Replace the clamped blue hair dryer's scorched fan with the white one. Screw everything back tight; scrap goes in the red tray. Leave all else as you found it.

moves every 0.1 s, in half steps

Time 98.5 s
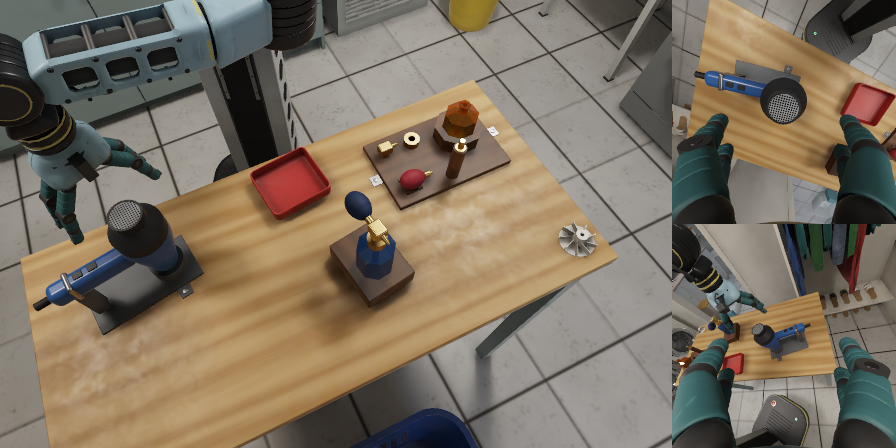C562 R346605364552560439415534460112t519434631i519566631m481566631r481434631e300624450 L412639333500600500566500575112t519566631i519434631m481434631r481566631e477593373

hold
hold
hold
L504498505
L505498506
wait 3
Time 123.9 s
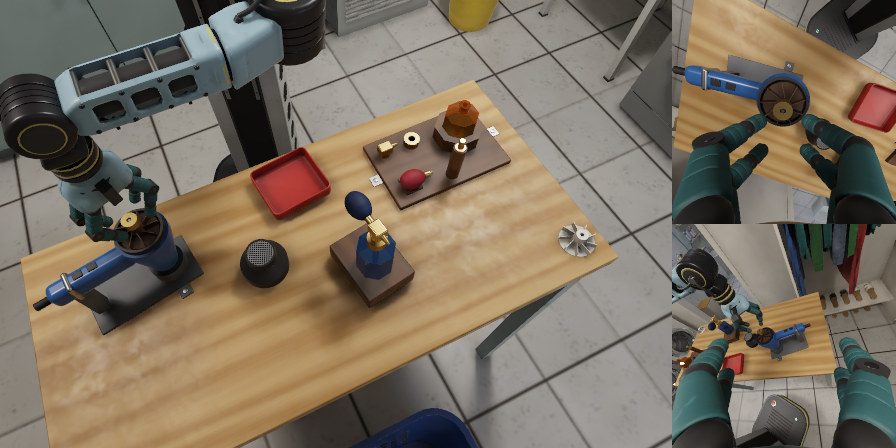C562 R346605364552560439415534460112t519434631i519566631m481566631r481434631e300624450 L414651332500600500565500576035t519526631i519475631m481474631r481526631e479598373

L502520501
L503540500
L503552500
L503546502
L502532504
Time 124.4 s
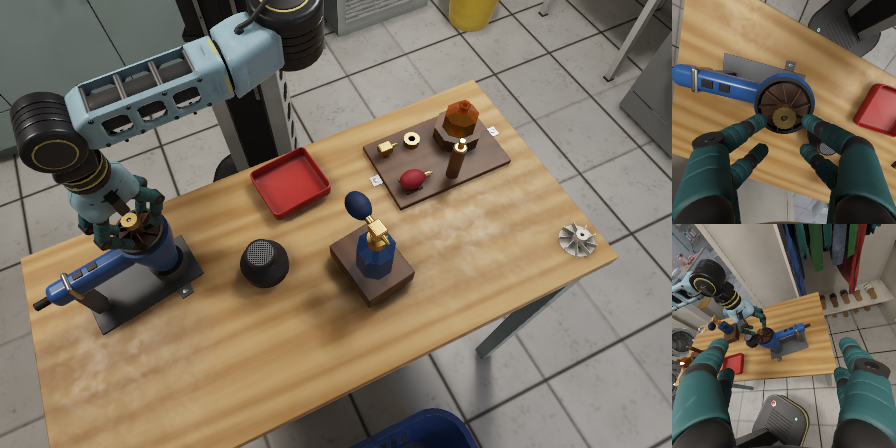C562 R346605364552560439415534461112t519434631i519566631m481566631r481434631e300624450 L414658331500600501565500576035t519526631i519475631m481474631r481526631e479602374

L502514504498500499500
hold
Lt500495500i500505500m500506500r500494500
Lt500489500i500511500m500512500r500488500
Lt500489500i500511500m500512500r500488500
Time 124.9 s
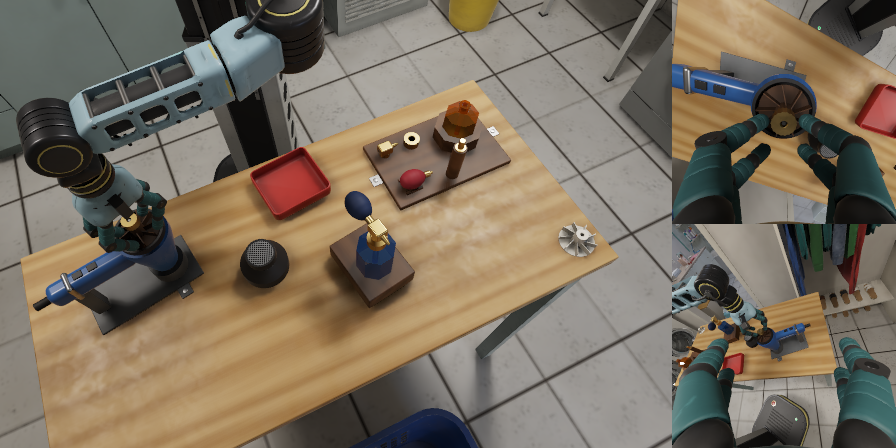C562 R346605364552560439415534460112t519434631i519566631m481566631r481434631e300624450 L414660332500600500565500576026t519521631i519479631m481479631r481521631e478602374

Lt500497500i500503500m500502500r500497500
Lt500486494i500523490m500521490r500479490
Lt500472483i500542471m500539472r500461472
Lt500464474i500551453m500545457r500456457
Lt499465475i500549454m500536464r500464464
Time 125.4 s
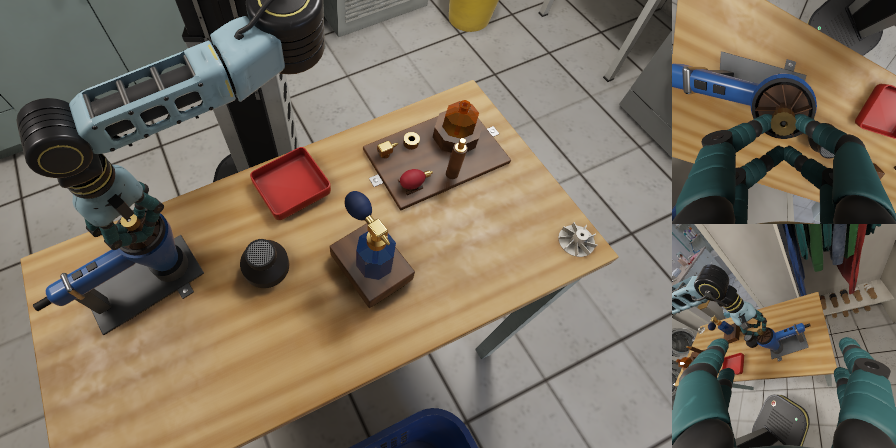C562 R346605364552560439415534460112t519434631i519566631m481566631r481434631e300624450 L414660332500600500565500576017t519516629i519483630m481496626r481505626e478602374

Lt499463475i500551453m500537463r500463464
hold
hold
L505498504500486500500
L506498505500466500500
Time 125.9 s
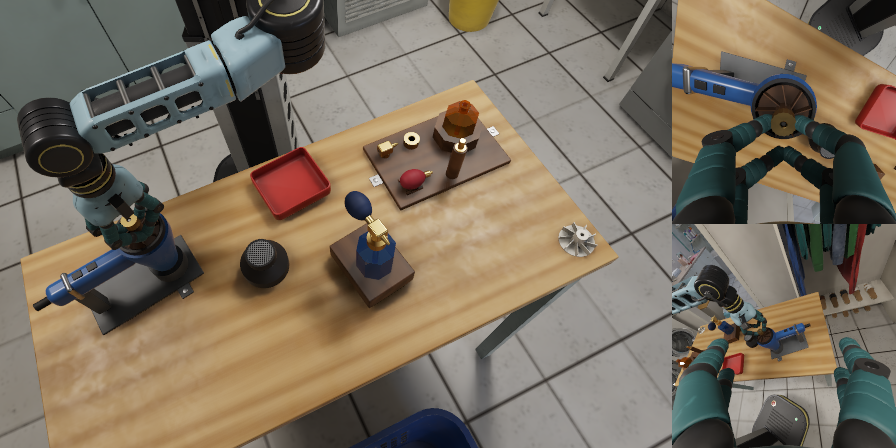C562 R346605364552560439415534460112t519434631i519566631m481566631r481434631e300624450 L414660332500600500564500577016t518516629i519483630m481496626r481504626e479602374

L509498509502442501500
L509498511502420501500
L508498516502394501500
L506498519500372500500
L502498521500360500500
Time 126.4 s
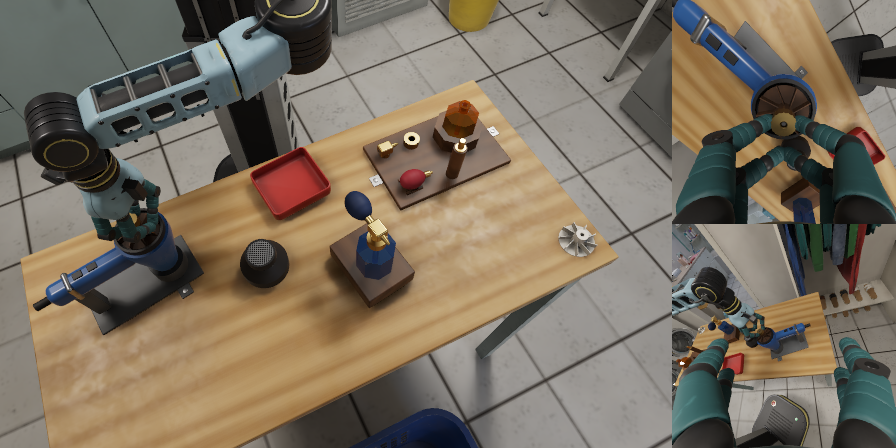C562 R346605364552560439415534460112t519434631i519566631m481566631r481434631e300624450 L415660334500600500510500599016t518516629i519483630m481496626r481504626e481603374

L499498522500354500500
L495498521500354500500
L490498517500352500500
L487498515502352501500
L485496511502352501500
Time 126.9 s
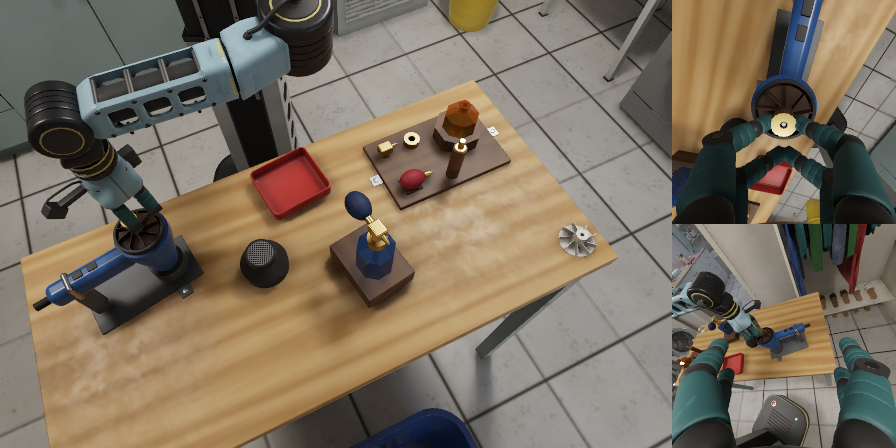C562 R346605364552559439415534460112t519434631i519566631m481566631r481434631e300624450 L413660338500600500420500560016t518516629i519483630m481496626r481504626e481605374

L483496507502352501500
L482498501500352500500
L482498497500352500500
L483498493498352499500t501464476i499550452
L485498489498352499500
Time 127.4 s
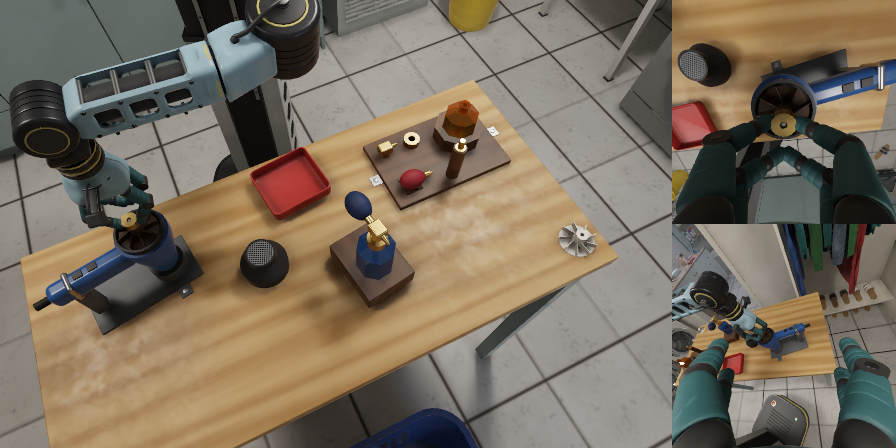C562 R346605364552560439415534460112t519434631i519566631m481566631r481434631e300624450 L408660339500600501408500460016t518516629i519483630m481496626r481504626e477606374

L488496486497354500500
L493496483499354502500
L497496480499354502500
L501496478500352500500e475510504
L505498479498352499500
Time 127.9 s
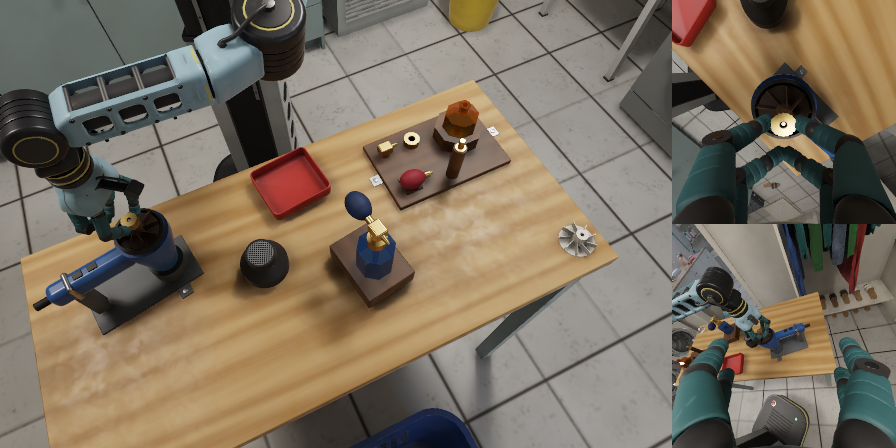C562 R346605364552560439415534461112t519434631i519566631m481566631r481434631e300624450 L406660335500600501489501401016t518516629i519483630m481496626r481504626e472607375

L510498480498352499500
L514496481498354499500t501466478i499550455m500536466r500464467
L519496484498354499500t501467480i499548459m500534469r500466470
L521496488498354499500t500475488i499540474m500527480r500473481
L526496492498352499500t499491497i499516494m500510495r500490495
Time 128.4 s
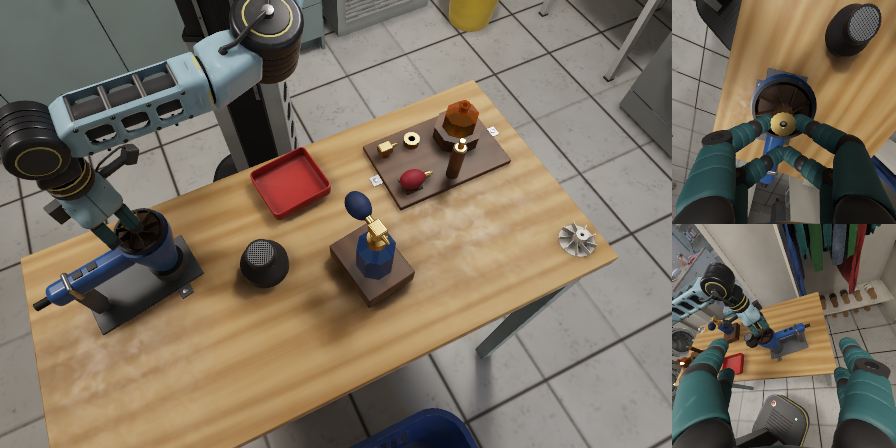C562 R346605363552560439415534460112t519434631i519566631m481566631r481434631e300624450 L408660331500600500580500441017t519516629i519483631m481495626r481505626e471609375

L525496496500360500500t499501500i500499500m500499500r500501500
L520498500500400500500t500503500i500497500m500497500r500503500
L512498501500446500500t500504500i500496500m500496500r500504500
hold
Lt500500499
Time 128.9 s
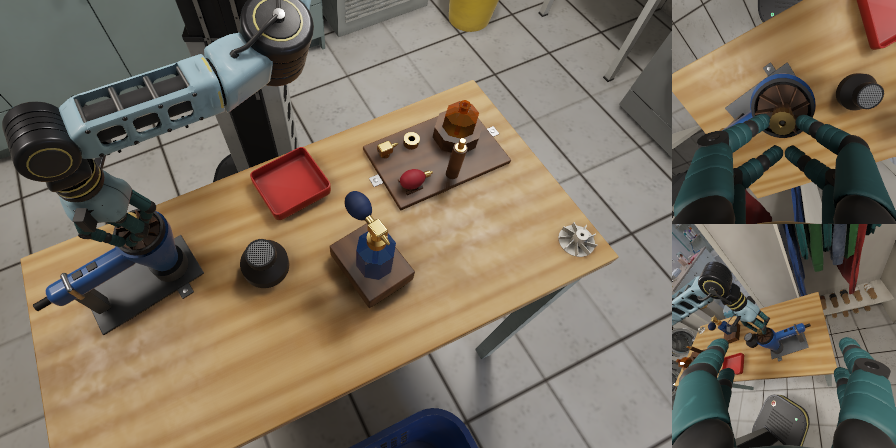C562 R346605364552560439415534460112t519434631i519566631m481566631r481434631e300624450 L411659330500600500600500502026t518520630i519478631m481491627r481509627e473610375

Lt500499500m500494501r500506501
L500500503500508500500t500501501m500490503r500509503
L495500504500546500500t500503501i500499500m500490503r500510503
L488498506500592500500t500503501m500492503r500508503
L484498508500626500500m500494502r500506502
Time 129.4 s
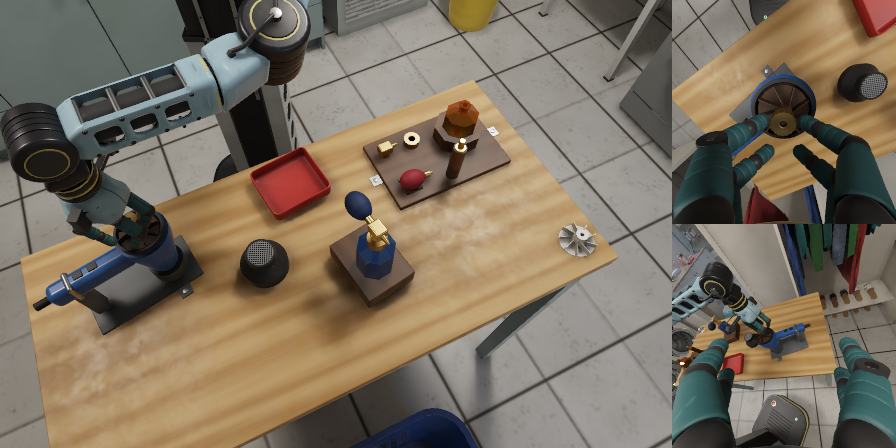C562 R346605364552560439415534460112t519434631i519566631m481566631r481434631e300624450 L410660330500600500598500481029t518522630i519477631m481481630r481519630e472609375

L483498513500640500500
L485498517500644500500
L489498519500644500500
L494498523500644500500r500501500
L498498523500644500500m500499500
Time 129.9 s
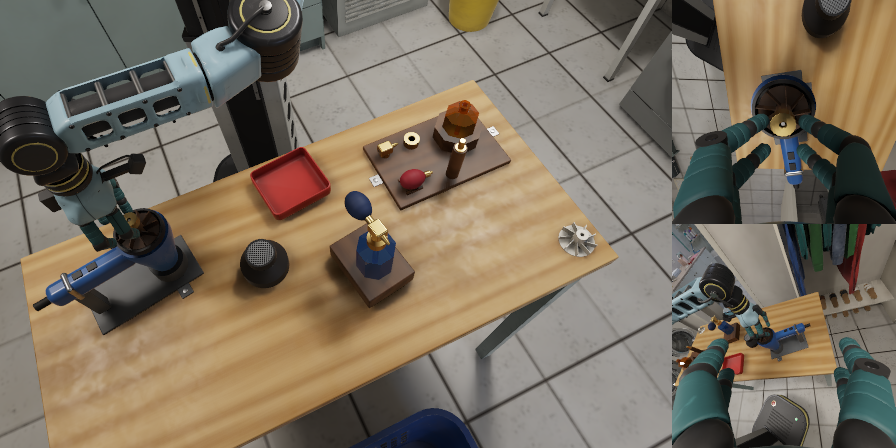C562 R346605364552560439415534460112t519434631i519566631m481566631r481434631e300624450 L406659333500600500535500406030t518523631i519477631m481477631r481523631e471607375

L502498524500646500500
L507500525500646500500
L511500523500644500500
L515500521502644501500
L517498517502644501500
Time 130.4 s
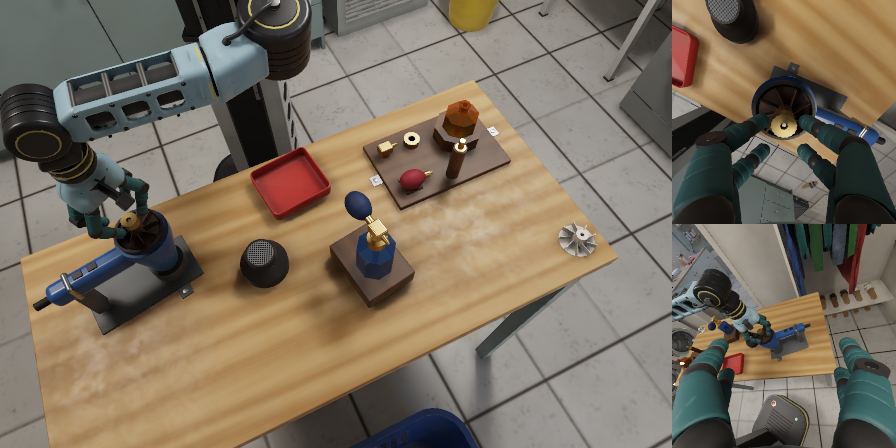C562 R346605364552560439415534460112t519434631i519566631m481566631r481434631e300624450 L407660337500600500437500423030t518523631i519477631m481476631r481523631e475606374

L521498515500646500500e523502499
L522498511500646500500
L525498506500644500500
L524498500500644500500
L524498498500644500500
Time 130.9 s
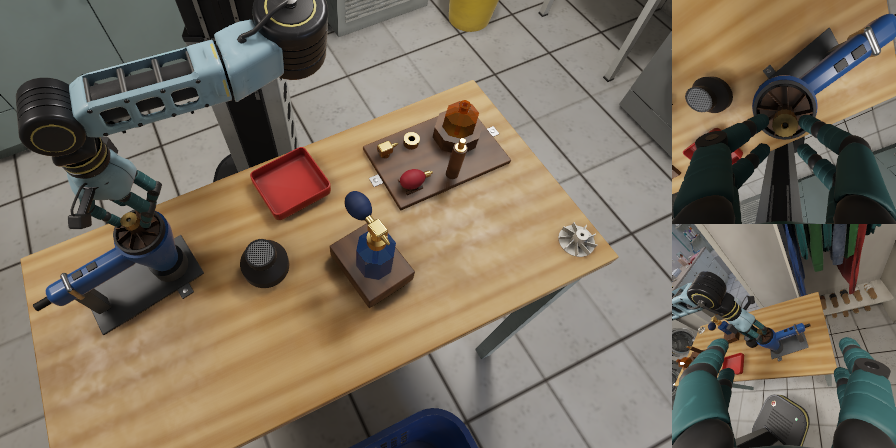C562 R346605364552560439415534460112t519434631i519566631m481566631r481434631e300624450 L411659339500600500401500516030t518523631i519477631m481476631r481523631e480605374

L523500492500646500500
L521500488500646500500
L516500485502646501500
L512498484500644500500
L509498481500644500500
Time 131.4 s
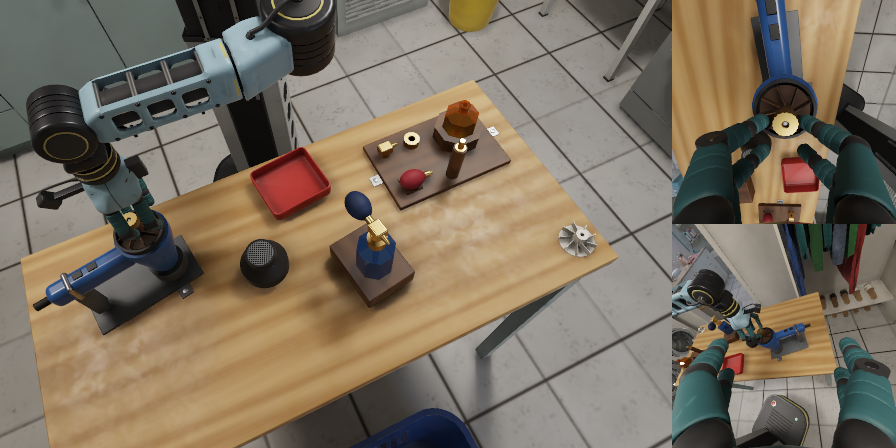C562 R346605364552560439415534460112t519434631i519566631m481566631r481434631e300624450 L415660336500600500464500593030t518523631i519477631m481476631r481523631e482603374

L504498481500646500500
L500498480500646500500
L496498482500638500500t500496500i500505500m500505500r500496500
L497498488500598500500
L499498494500554500500t500496500i500505500r500496500
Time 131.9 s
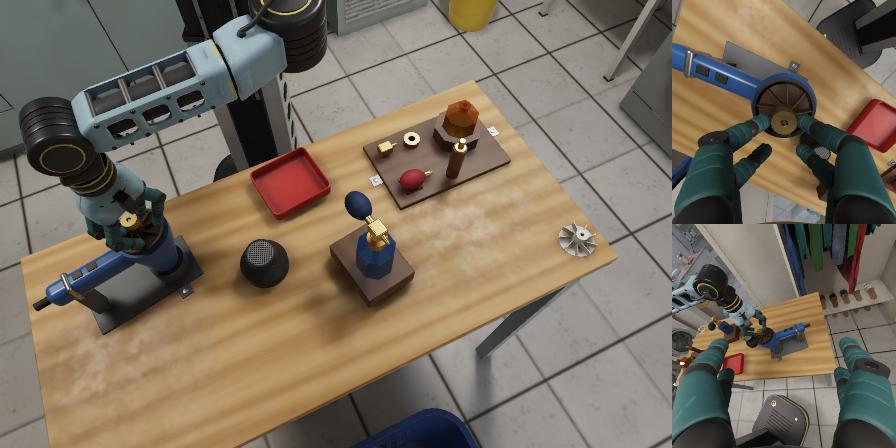C562 R346605364552560439415534461112t519434631i519566631m481566631r481434631e300624450 L414659332500600500557500582024t518520631i519479631m481479631r481521631e479602374

Lt500496500i500502500m500505500r500496500
Lt501500500i500500499r500496500
Lt500501500m500504500r500496500
Lt500485494i500524490m500521491r500479491
Lt500471485i500543474m500538475r500462475
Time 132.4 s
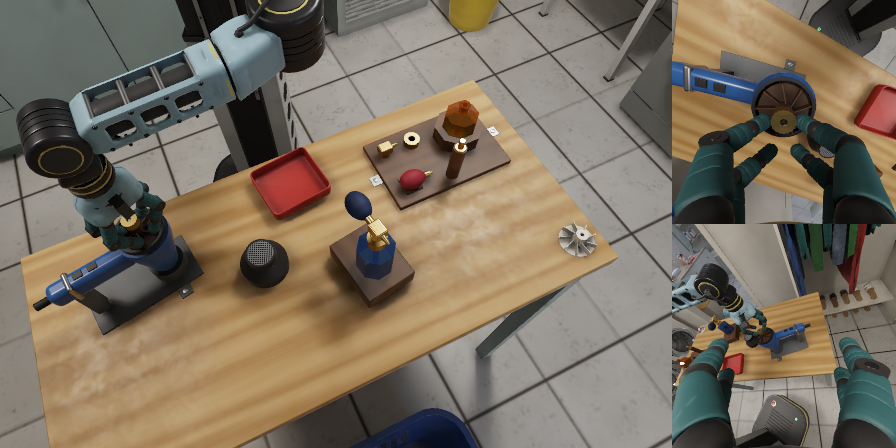C562 R346605364552560439415534460112t519434631i519566631m481566631r481434631e300624450 L414659331500600500564500577020t518517630i519481630m481489630r481512629e479602374

Lt500465478i500549461m500541464r500459464
L505498506499476502500t500471483i500543469m500529476r500471477
L508498513499430502500t500474486i500540474m500525481r500475482
L510498520500390500500t500476488i500537477m500523484r500478485
L510498524500366500500t500478489i500536479m500521486r500479486
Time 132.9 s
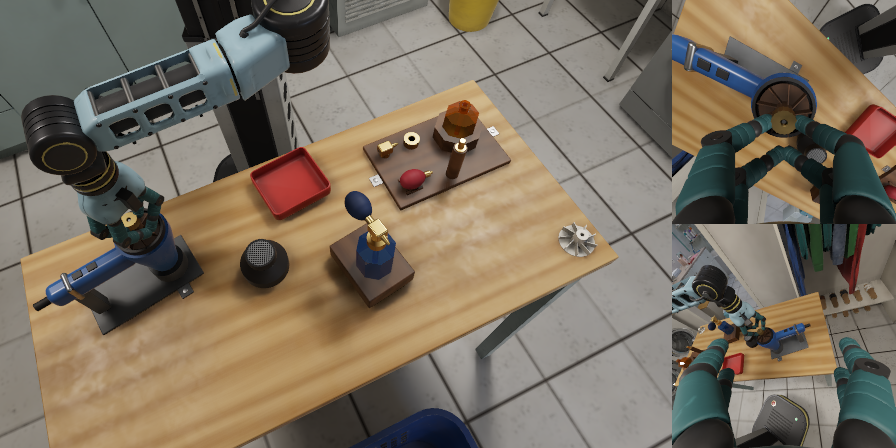C562 R346605364552560439415534460112t519434631i519566631m481566631r481434631e300624450 L415660333500600500538500592017t518516630i519483630m481495626r481505626e481602374

L506498526500358500500t500479490i500534481m500520487r500481488
L500498527500354500500m500519488
L494498525500354500500t500480491i500532482m500518488r500482489
L491498523502354501500i500532483m500517489r500483489
L488498521502354501500e487516501
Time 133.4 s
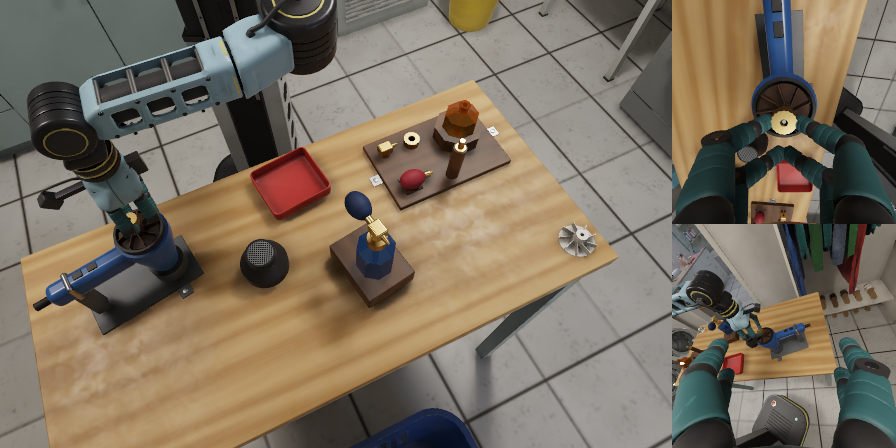C562 R346605364552560439415534460112t519434631i519566631m481566631r481434631e300624450 L414659338500600500441500580018t518517630i519483630m481495627r481505626e482603374

L483498517500354500500t501481492r500483490
L482498511500354500500i500531484m500517490
L480498508500354500500r500484490
L479498502500354500500
L478498496500354500500
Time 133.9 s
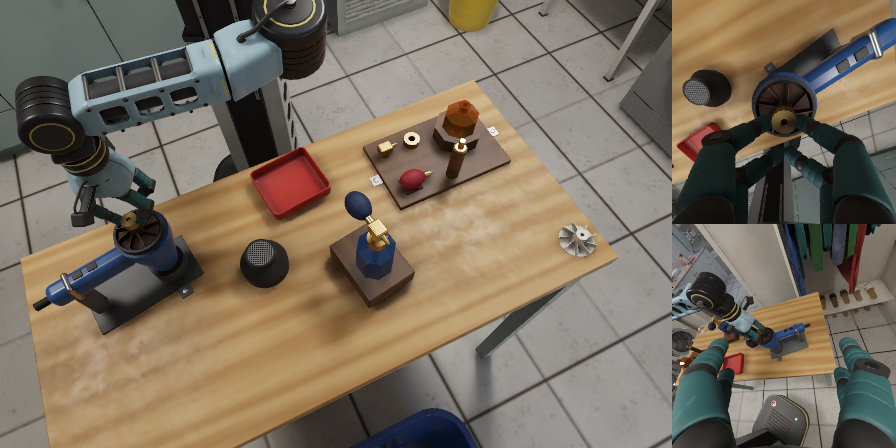C562 R346605364552560439415534461112t519434631i519566631m481566631r481434631e300624450 L410659340500600500401500489018t519517630i519483630m481495627r481505626e479606374

L481498491500354500500
L485498487498354499500
L487498483498354499500
L491498481498354499500
L498498479499354502500
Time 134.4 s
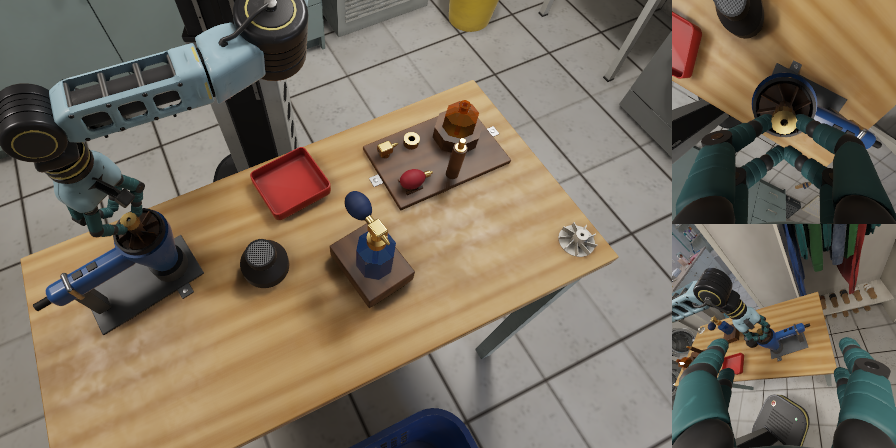C562 R346605364552560439415534461112t519434631i519566631m481566631r481434631e300624450 L406659337500600501460501408018t519517630i519483630m481495627r481505626e473607375

L504498478499354502500
L508498479498354499500
L512498479498354499500
L516498482500354500500
L521498485500354500500
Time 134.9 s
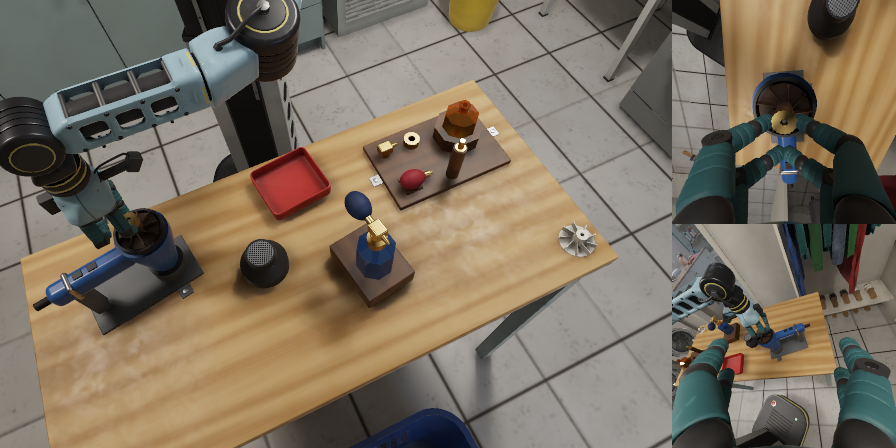C562 R346605363552560439415534461112t519434631i519566631m481566631r481434631e300624450 L406659332500600500560500420018t519517630i519483630m481495627r481505626e470607375

L525498489500354500500t500490497i500516494m500509496r500492496
L526498494500354500500t500501500i500501500m500501500r500501500e509518501
L523498499500380500500t500502500i500498500m500498500r500502500
L516498502500424500500t500504500i500497500m500496500r500503500
Lt500505500i500495499m500490501r500509501
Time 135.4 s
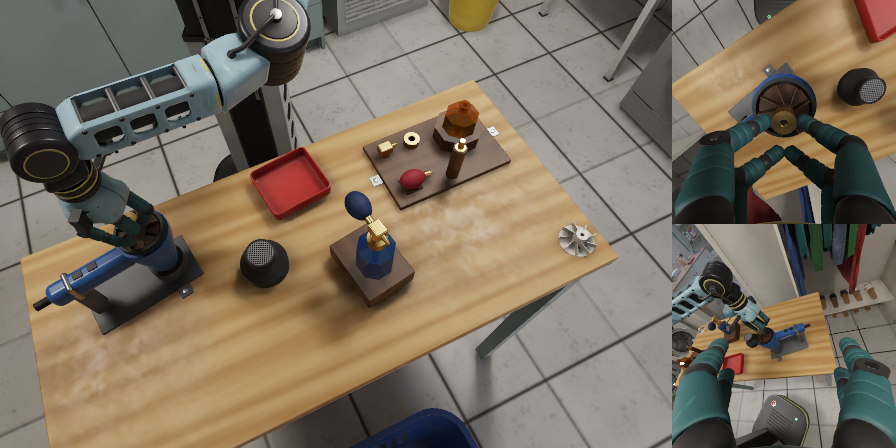C562 R346605364552560439415534460112t519434631i519566631m481566631r481434631e300624450 L410659330500600500600500499024t519520630i519479631m481493627r481508627e472610375

Lt500505501i500495500m500488503r500511503
Lt500502500i500497500m500488503r500511503
Li500500501r500508502
L498498503500526500500t500499500i500501500m500495501r500505501
L492498504500570500500m500497501r500504501
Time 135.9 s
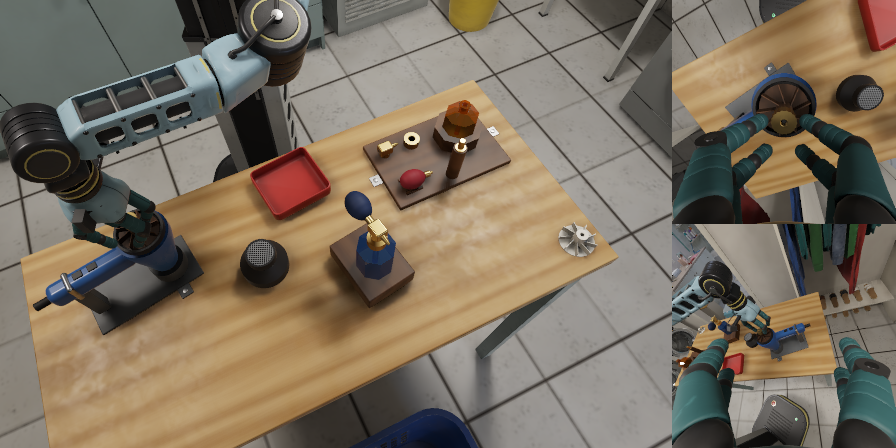C562 R346605364552560439415534460112t519434631i519566631m481566631r481434631e300624450 L410659330500600500600500501031t519523631i519476631m481479630r481521630e472610375

L484498508500610500500
L482500511500634500500
L481498516499642502500m500499500
L486498519499644502500
L491498523499646502500
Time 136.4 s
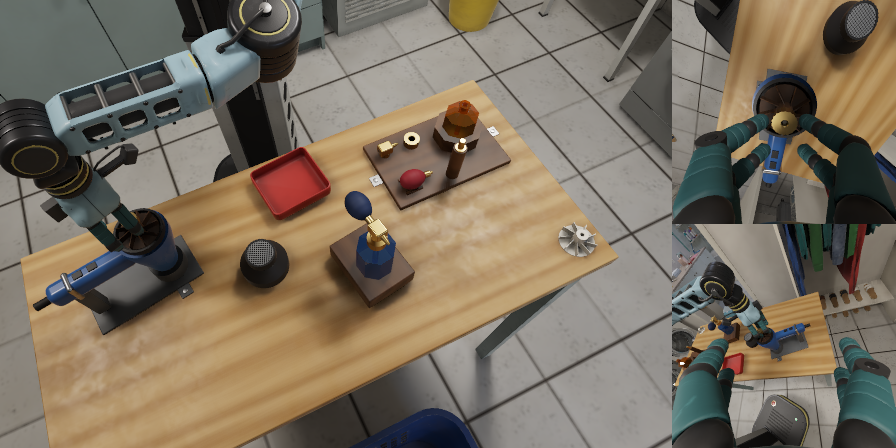C562 R346605364552560439415534461112t519434631i519566631m481566631r481434631e300624450 L407659332500600500563500422030t519523631i519477631m481477631r481523631e470608375

L494498525500646500500
L498498526500646500500
L503498527500644500500
L508500526500644500500
L515500523500644500500
